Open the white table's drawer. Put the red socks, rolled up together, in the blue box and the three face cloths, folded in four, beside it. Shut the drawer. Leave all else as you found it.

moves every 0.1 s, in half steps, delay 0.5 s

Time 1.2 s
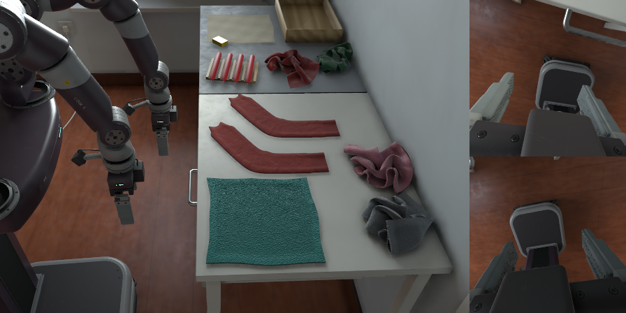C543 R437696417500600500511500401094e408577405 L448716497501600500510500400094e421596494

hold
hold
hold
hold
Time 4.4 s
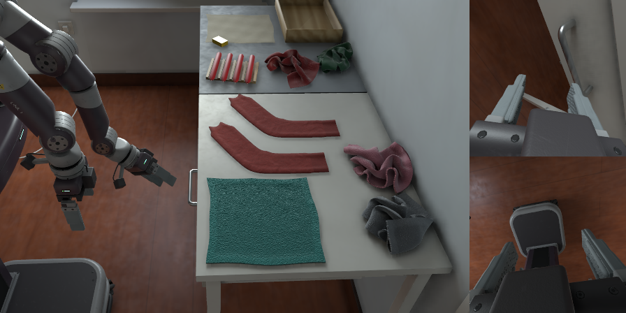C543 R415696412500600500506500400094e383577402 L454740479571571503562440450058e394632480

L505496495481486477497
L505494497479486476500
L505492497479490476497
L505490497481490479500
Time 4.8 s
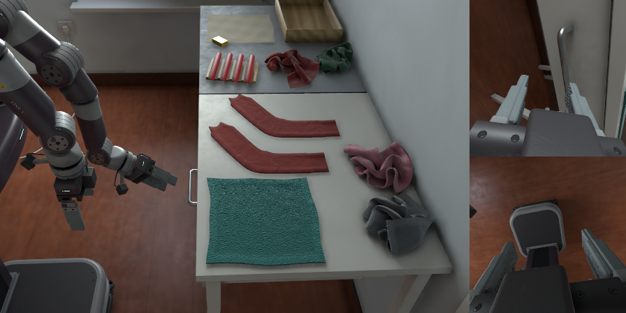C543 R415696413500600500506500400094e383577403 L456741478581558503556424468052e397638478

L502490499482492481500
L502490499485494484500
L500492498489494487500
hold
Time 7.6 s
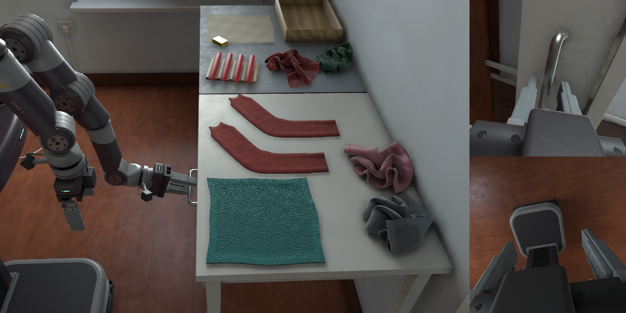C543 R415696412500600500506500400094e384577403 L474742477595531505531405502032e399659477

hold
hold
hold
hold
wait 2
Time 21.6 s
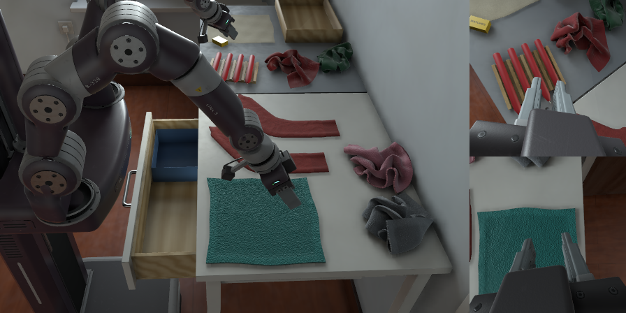C543 R537682414549587507518497402040e459580402 L503673592545574550576498435021e443579528

hold
hold
hold
R500502498500496502500 L511502490501506502500
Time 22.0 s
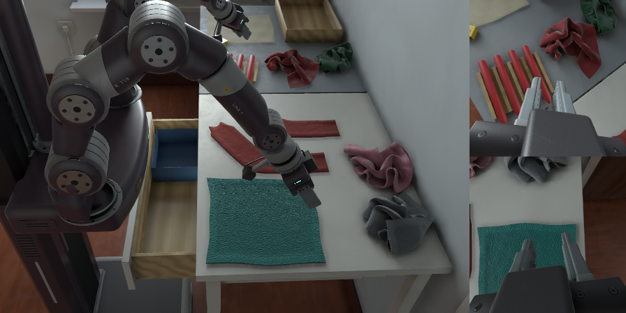C543 R546682414549587507518497402040e469580403 L511673592545574550576498435021e454578528

R497502497498492501500 L519504482501512506500
R497506495495490503500 L532510471502518511500
R499510494495486505500 L540514462501524513500
R501512494494484507500 L545518457501526515500
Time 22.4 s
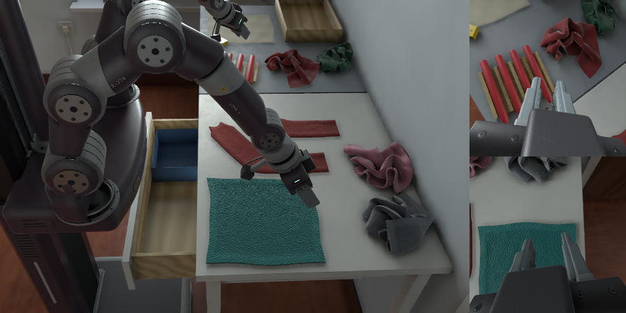C543 R545682414550587507518497402040e470580403 L511673592545574550576498435021e454579528

R501512494492484506500 L549518452503528515503
R499514494492482506500 L548518448503530515500
R500512492492482506500 L546518447502530517500
R500512492492482506500 L544516445503530515500
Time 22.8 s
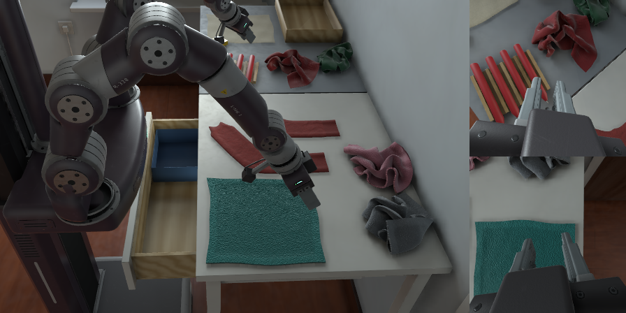C543 R545683414547588507524495403040e471581403 L517675588546576546569503427021e457580528

R499514494492482506500 L543518442503532515504
R499514494492484506500 L541518442503532513500
R502512492492484506500 L539516440503532513500
R502512492494482507500 L535516439501530515500
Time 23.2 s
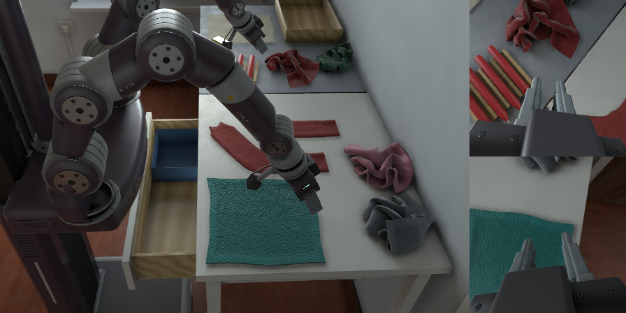C543 R546686413542591508537491408040e473583402 L527680578545581537551511415021e463582526

R500512492494482507500 L533516438501530513500
R499512494492484506500 L532516438503532513500
R499512494492482506500 L529516439503532513503
R501512494492482506500 L529514439502530511500
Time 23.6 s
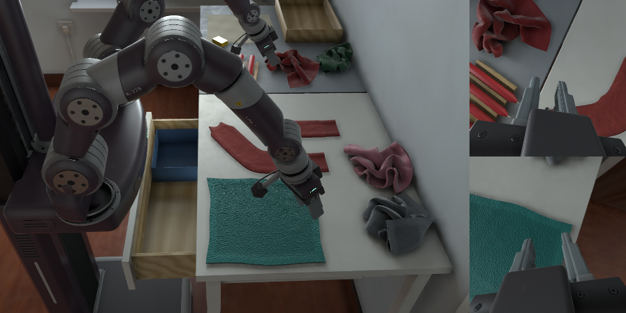C543 R546690411536593507550488414040e477586402 L537684566543585529527518406025e469585523

R501514494492484506500 L526516436502530511500
R499512494492482506500 L522514435503532513500
R499512494493482504497 L520514435503532513500
R502512492493484504500 L518514434502532511500
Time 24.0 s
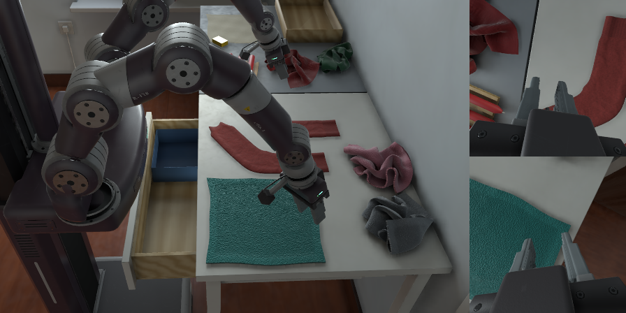C543 R547693410529596507563486424040e480589401 L545689551539590520499522403026e477589518

R502514492492484506500 L516514434502532511500
R501514494494482507500 L514514433502532511503
R501512496497480505500 L512514433503532511500
R501512494499480504500 L510514432503532511500
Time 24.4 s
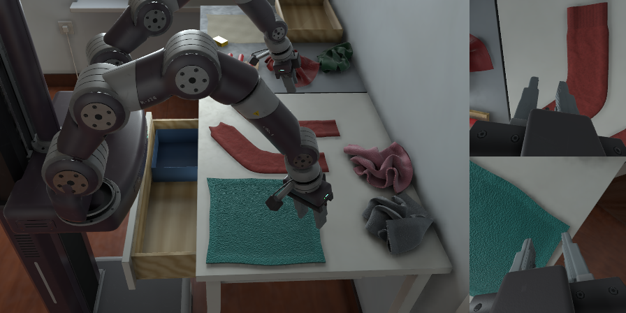C543 R547696409524597505572485432039e483591401 L550692539534593514477523405028e481592514

R501512494499480504500 L506512432502532511504
R501512494497482505500 L502512433502532511500
R501512494497482505500 L499512434502532511503
R501514496497480505500 L498512434502532511500
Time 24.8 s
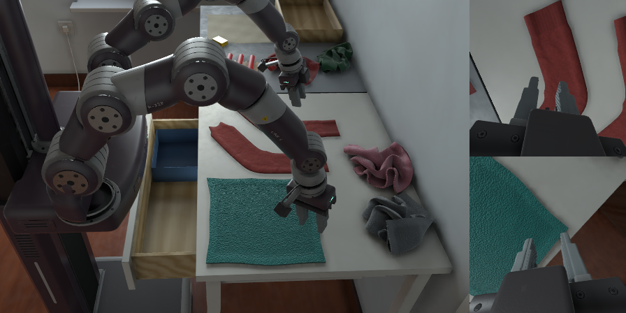C543 R548699408519598503581486444037e486594401 L554696525529595508453522415028e485595508

R501512496497480503500 L498512432500532508500
R501512496499482504500 L496512433500532508500
R503512495499482504500 L493512435502532511500
R501514494497480505500 L493510435502532511503
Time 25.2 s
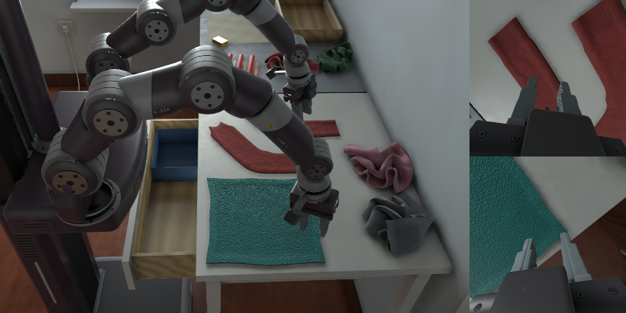C543 R549702407514599503589489456037e489598401 L555699510522597505432519429032e489598501

R501512494497480505500 L491508434502532511500
R501512496497480505500 L485508435502532509500
R501512496497482503500 L479506435500532508500
R501512496497482503500 L476508437500532510500
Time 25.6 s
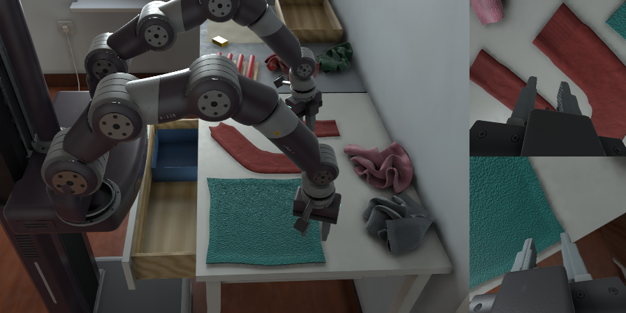C543 R550706406510599504595491470037e491601400 L555702495515599501415514448032e491602494

R503512495497480503500 L480510440500532510500
R503512497499482506500 L487516443500526508500
R501512496499484504500 L494524449501518506500
R499510496497488503500 L497532460
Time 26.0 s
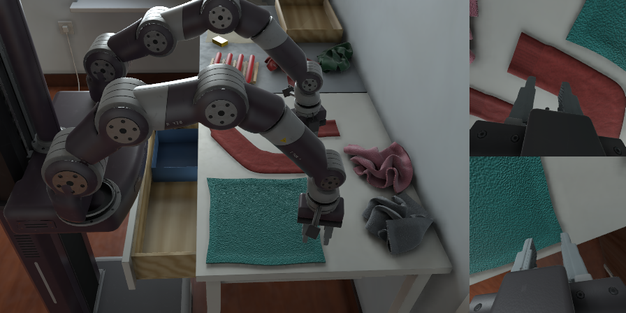C543 R551709404505600502599495485037e494605400 L553704480508600501405508471035e493605486

R500504498498492501500 L497532470500502500500
R500502500500494500500 L499520485
R498498501500498500500
L498498501
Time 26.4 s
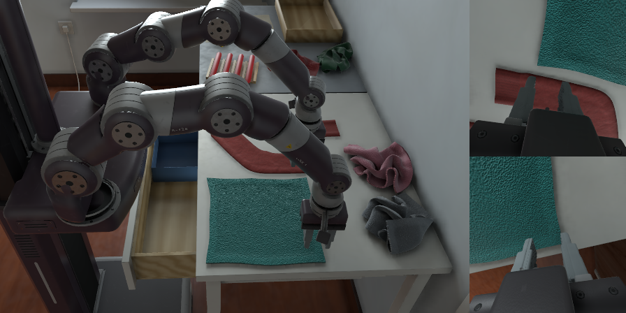C543 R551713403501600501600499501037e497610400 L549709466500600500400500494035e494610477

hold
hold
hold
hold
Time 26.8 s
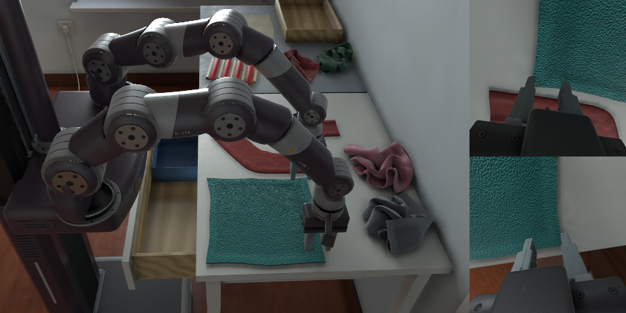C543 R552714403500600500600500506037e498611400 L550713462500600501400500495035e495614474

R498498501 L499498504
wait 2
R500498502
hold
R496504499 L496504499500500500503
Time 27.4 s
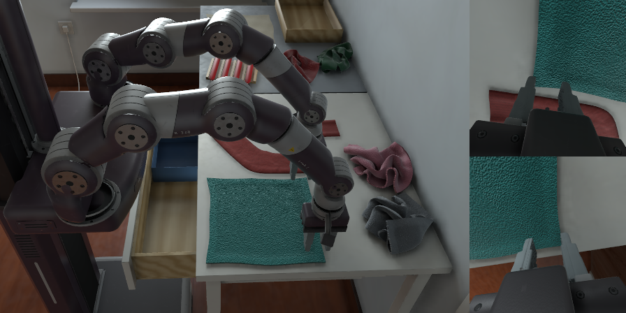C543 R552713403500600500600500505037e498611400 L550713462500600500400500494035e495614474

R495514497 L493514496
R495520495 L491522494498502500500
R496522493 L493524494
R495516495 L493518496
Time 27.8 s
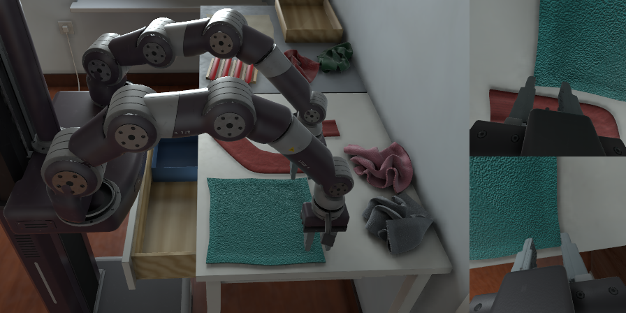C543 R552713403500600500600500505037e498611400 L550713462500600500400500494035e495614474

R497506497
hold
hold
hold
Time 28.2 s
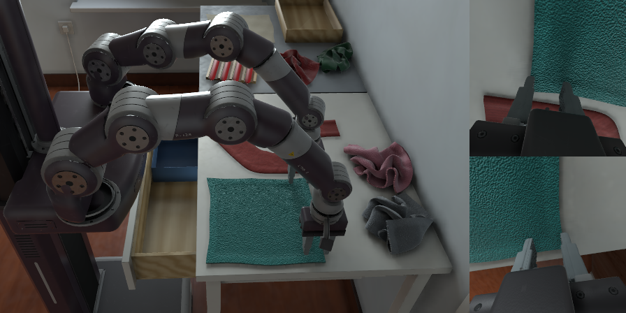C543 R551717402500600500600500505037e498613400 L549717461500600500400500495038e496616474

R500500502
R498502501 L498502501
R498502501
R498504501 L498502500
R498504500 L498504500
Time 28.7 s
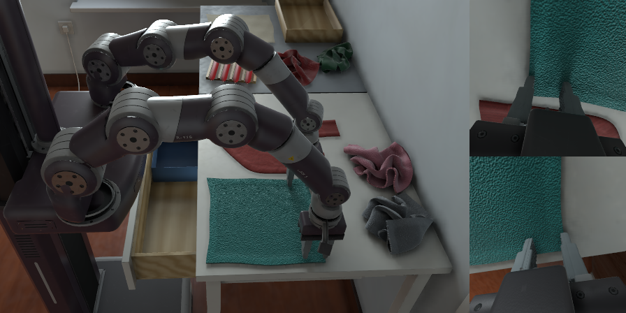C543 R551719402500600500600500505037e499614399 L548719461500600500400500495038e496617474

R498504500
R498504500 L498504501
R500506502
R498506501500500500495 L498504501500500500493
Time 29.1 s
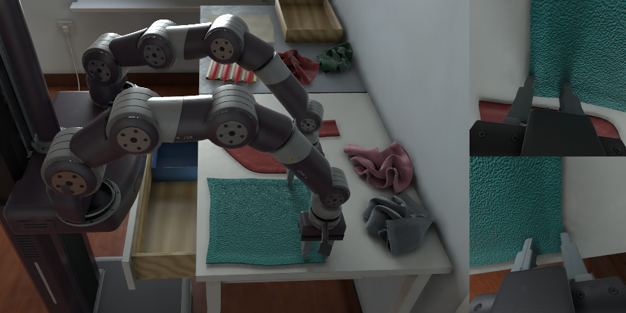C543 R551719402500600500600500505037e499615399 L548719461500600500400500495038e496617474

R498504500
hold
hold
R498504500500500500494 L498506500500500500496
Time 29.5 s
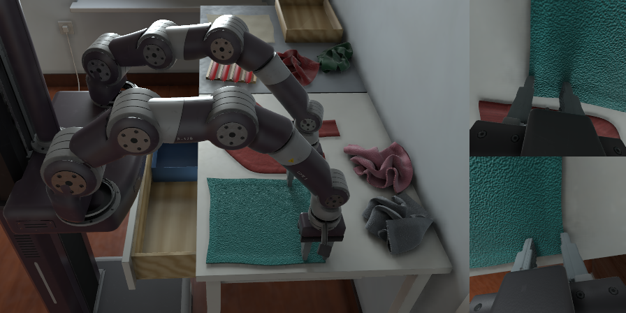C543 R551720402500600500600500505037e499616399 L548719461500600500400500495038e496617474

hold
L498504501
hold
R498504501500500500495 L498504501500500500494
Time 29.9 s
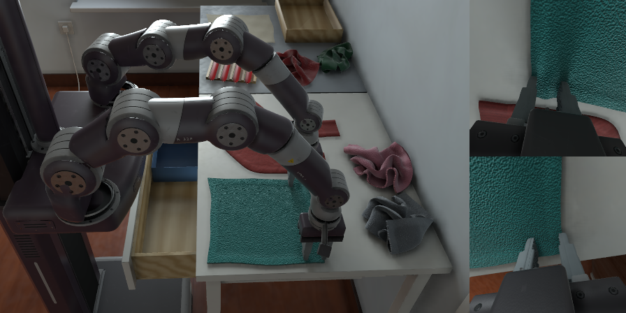C543 R551721402500600500600500505032e499616399 L548719461500600500400500495031e496617474

hold
hold
hold
R498504501500500500494 L498506500500500500495
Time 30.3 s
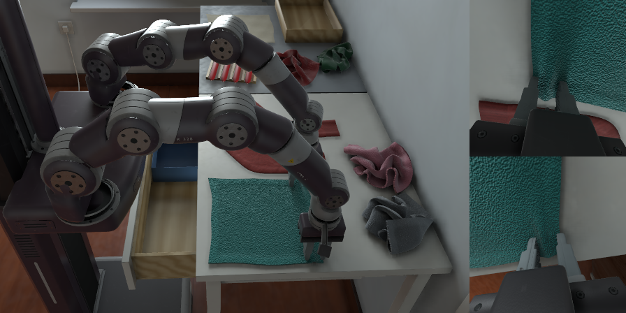C543 R551721402500600500600500505027e499616399 L548719461500600499400500495028e496617474

hold
R498504500 L498504501
hold
R498504501500500500495 L498504501500500502494
hold
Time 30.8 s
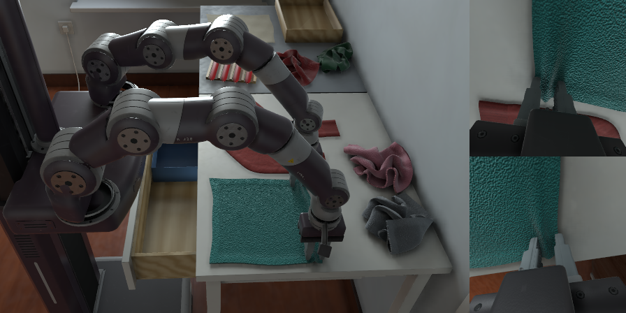C543 R551720402500600500600500505022e499616399 L548719461500600499400500495022e496617474

hold
hold
R498504500500500500497 L498506500500500500497
R498504500500500500497 L498506500500500500505
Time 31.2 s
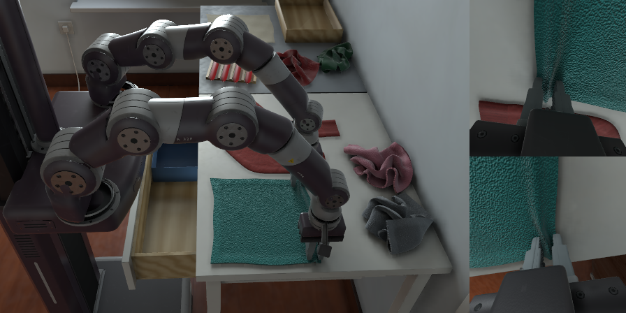C543 R551720402500600500600500505012e499616399 L548719461500600499400500495012e496617474

L498504501
hold
R498504501500500500497 L500504502502500500504
hold
L498506500
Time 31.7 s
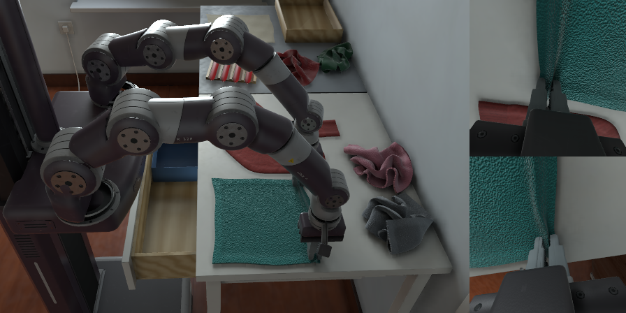C543 R551720402500600500600500505009e499616399 L548719461500600499400500495009e496618474

hold
R498504500 L498504501500500500490
R498504500500500500490
hold
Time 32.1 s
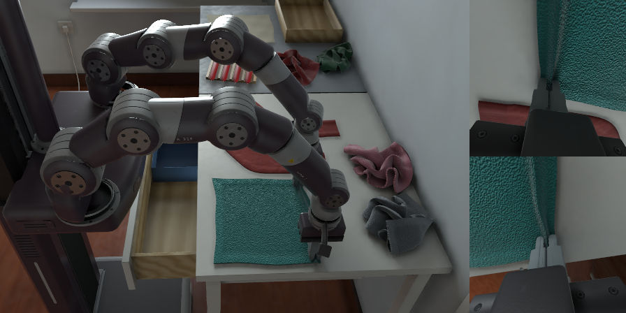C543 R551720402500600500600500505005e499616399 L548719461500600499400500495006e496618474

hold
hold
hold
hold
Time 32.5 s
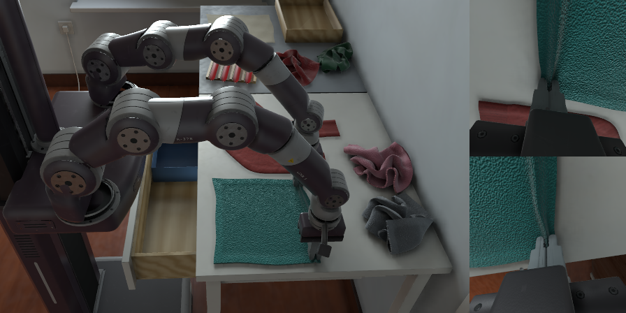C543 R551720402500600500600500505005e499616399 L548719461500600500400500495005e496618473

L500506502
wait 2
R496496499 L496498501500500498500
R494486499 L493488502
R488474497499500498500 L489476503499498496500
R484464498499500496500 L485464503499498494500
R478462499499500496500 L479460503501500494500
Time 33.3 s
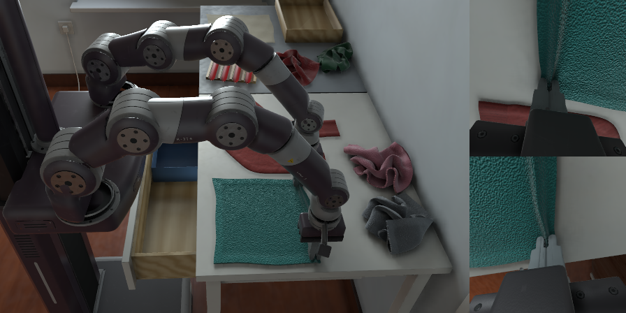C543 R551720402500600500600500505004e499616399 L548719461499600500400499495005e496618474

R476462498499500494500 L475462502502500492500
R469464499500500492500 L471464501500500492500
R465466500500500492500 L467466500500500492500
R465470500500500492500 L465472500502500490500
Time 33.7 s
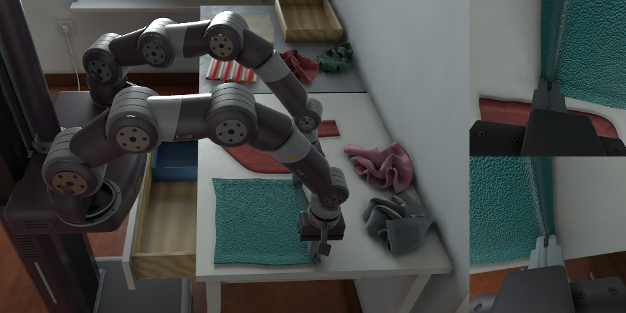C543 R550718401501600500600499505004e498613399 L547717461501600499400501495004e495614474

R464474497500500490500 L463474499502500490500
R462476497500500490500 L463476501500500490500
R459480498498500489500 L461478501500500490500
R459482498498500489500 L459482500501500488500
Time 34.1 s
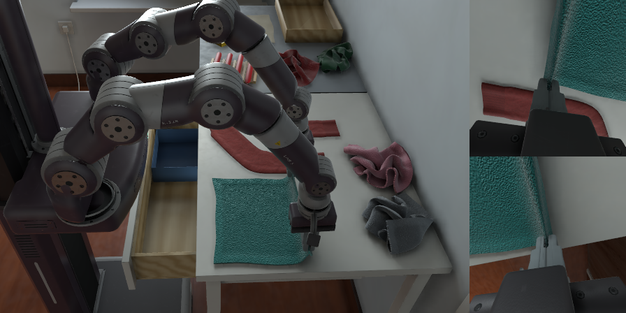C543 R545710401507600500600493505004e492603399 L542709461507600499400507495004e490603474

R459484498501500488500 L456484502503500488500
R457488498501500488500 L456488502503500488500
R457492498499500487500 L459494500503498488500
R459500498499500487500 L459500500500498490500
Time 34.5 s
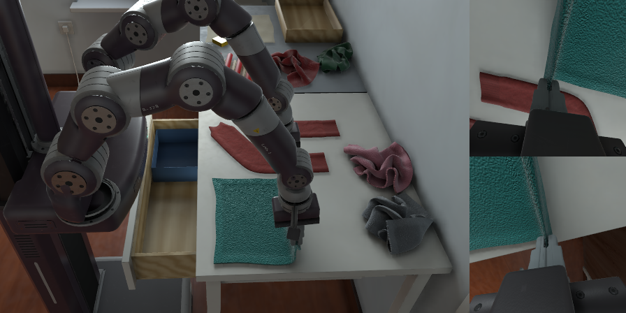C543 R537704401514599501599486505004e484594398 L534703461515599500401515495004e483593473

R459506498500500490500 L459506500500500490500
R459512500500500490500 L459514500501500488500
R459516498501500488500 L459518500501500488500
R459520498501500488500 L458520502501500488500
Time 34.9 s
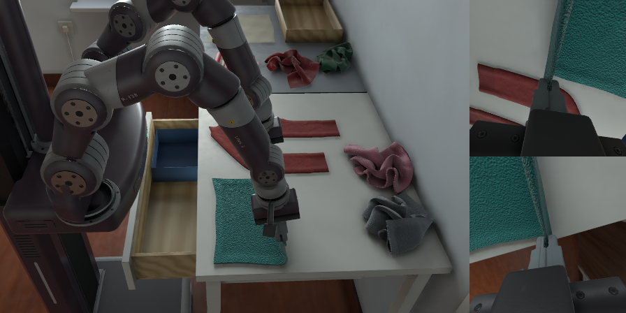C543 R527701401524597501597476505004e474586398 L524700460525597501403525495004e474585472

R462520497501500488500 L461522501502500490500
R467522492498500491500 L465524502502500492500
R470522495499500496500 L469522501
R471522499501500496500e502506499 L469522501501500496500e474522504
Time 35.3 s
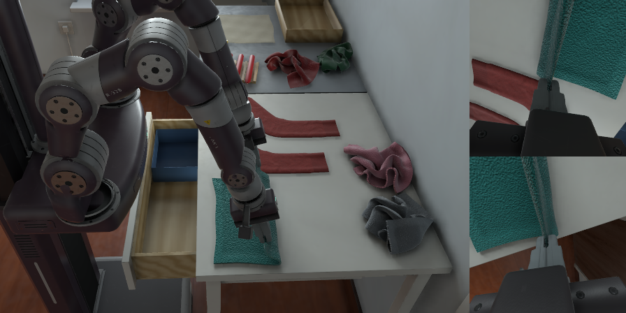C543 R520702401531595502595469505004e470585398 L517701460532595501405532494004e467586472

R469526499501500496500 L468528503501500496500
R469530499499500496500 L468530503501500496500
R473528500499500496500 L471530501501498496500
R478526499 L475528502e492522498
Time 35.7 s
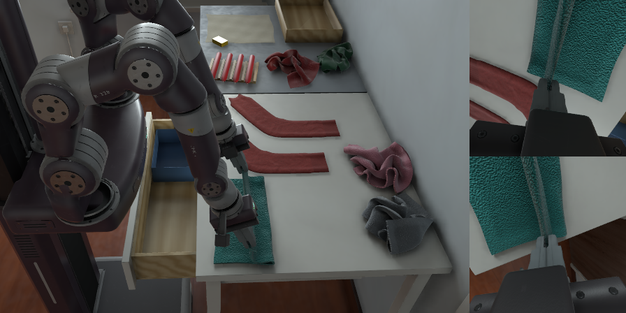C543 R511707400538592502592462505004e467588398 L509706460539592502408539495004e455594475

R484522498 L483522502
R490516500 L489516503
hold
L495502503
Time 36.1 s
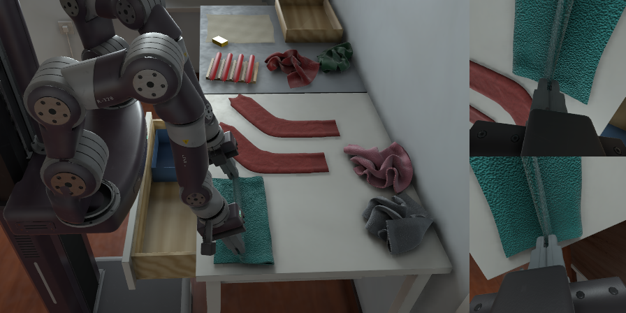C543 R504714400541591503591459505004e470593398 L502713459542591502409542495004e447601476

hold
hold
R498500500500500502510 L497500503501500504510
R496500499499500506514 L495500503500500508513
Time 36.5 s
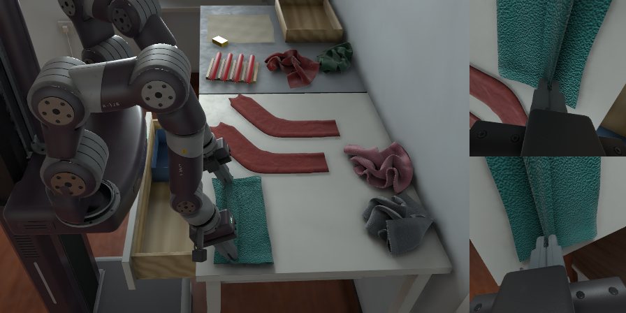C543 R502718400541591503591458505004e471596398 L499717459543590502410543495004e447604476

R496498499500502510500 L494498501501500513500
R494498501499502514513 L494498501500500516513
R491500502498500516500 L494500499500500518500
R491500502500500518505 L492500498500502518506
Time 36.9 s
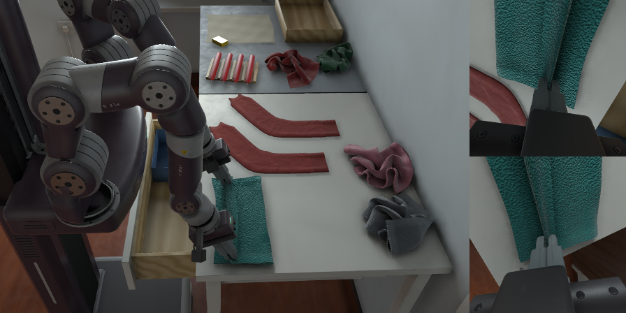C543 R501718400542591503591458505004e471596398 L499717459543590502410543495004e447604476

R494498501499500514500 L494498501499500514500
R496498501500500508500 L496500501500500508500
hold
R498498501500500502500
